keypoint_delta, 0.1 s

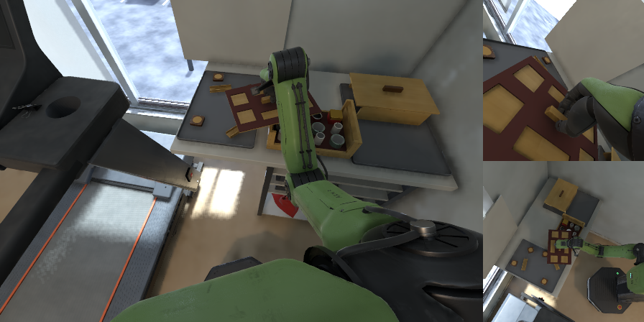R 98 437 534, 21 97 14, -28 -8 96, 9, tips 15 35 124, 24 59 125, 6 59 125, -10 43 56. Base. Camera 600, 0 84 54, 100 0 0

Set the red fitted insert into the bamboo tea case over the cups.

R551498498502498506513498490t502516495i498491497m499492497r500500500 B500500500
